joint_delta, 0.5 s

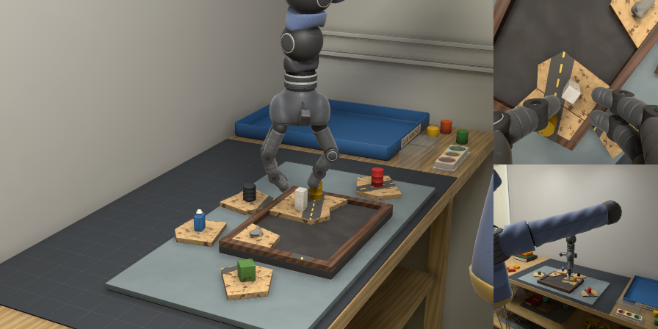R joints 107 20 -110 112 -70 9 130, 663 18 98, 0 2 -100, 62 79 1, 35, tips 0 -30 176, 15 28 178, -15 28 178. Torso joints 661. Camera -421 1004 661, 73 -58 -34, -63 -78 -1

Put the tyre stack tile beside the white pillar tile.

R499458481374499536391502t500500500i500502500m500501500
